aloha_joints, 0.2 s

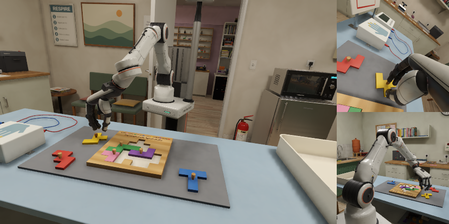R joints -16 36 85 -63 84 92, 679 41 83, 0 0 -100, 12 -99 0, 20, tips 21 46 177, 33 87 178, 9 88 178, -14 57 93, -30 55 84. Torso joints 459. Base. Camera 1150 615 404, -84 -43 -32, -48 88 7
[-0.281, 0.625, 1.478, -1.100, 1.474, 1.598, 0.15, 0.021, 0.046, 0.177, 0.033, 0.087, 0.178, 0.009, 0.088, 0.178, -0.014, 0.057, 0.093, -0.030, 0.055, 0.084, 0.459, 0.000, 0.000, 0.000]

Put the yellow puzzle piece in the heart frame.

[-0.239, 0.607, 1.531, -1.101, 1.392, 1.595, 0.15, 0.021, 0.046, 0.177, 0.033, 0.087, 0.179, 0.009, 0.088, 0.178, -0.014, 0.057, 0.094, -0.030, 0.055, 0.084, 0.459, 0.000, 0.000, 0.000]
